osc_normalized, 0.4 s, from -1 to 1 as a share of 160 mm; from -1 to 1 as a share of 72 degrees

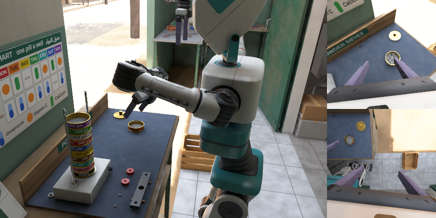R 373 -414 1279, 0 0 -100, 0 -100 0, 128. L 474 -8 1009, 54 -19 -82, -33 -94 0, 92. Base. Camera -41 1078 1596, 29 -86 -43, -94 -33 3

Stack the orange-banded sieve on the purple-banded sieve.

[0.000, 0.000, 0.000, 0.000, 0.000, 0.000, -1.00, 0.041, -0.365, -0.355, 0.003, 0.002, -0.013, -0.44, 0.000, 0.000, 0.000]
